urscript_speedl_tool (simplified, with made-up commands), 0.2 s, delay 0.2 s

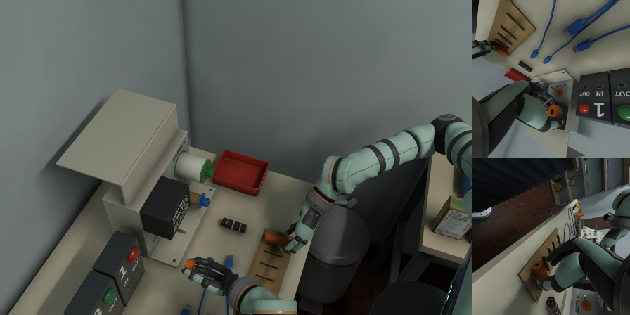R 152 931 544, -44 88 15, -33 0 -94, 33, tips 13 17 104, 17 63 105, 3 62 105. L -59 803 401, -94 0 34, -25 -67 -70, 20, tips 12 -22 104, 18 -55 105, 4 -56 105. Base. Camera 968, 3 76 65, 100 -3 0

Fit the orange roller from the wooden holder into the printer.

right: speedl(in_tool([-0.001, -0.002, 0.016, 0.00, 0.00, 0.00]), a=5)
right: rq_move(150)
right: set_thumb([0.000, 0.000, 0.000])
right: set_index([0.000, 0.000, 0.000])
right: set_middle([0.000, 0.000, 0.000])
left: speedl(in_tool([0.000, 0.000, 0.000, 0.00, 0.00, 0.00]), a=5)
left: rq_move(238)
left: set_thumb([0.000, 0.000, 0.000])
left: set_index([0.000, 0.000, 0.000])
left: set_middle([0.000, 0.000, 0.000])
set_base([0.000, 0.000, 0.00])
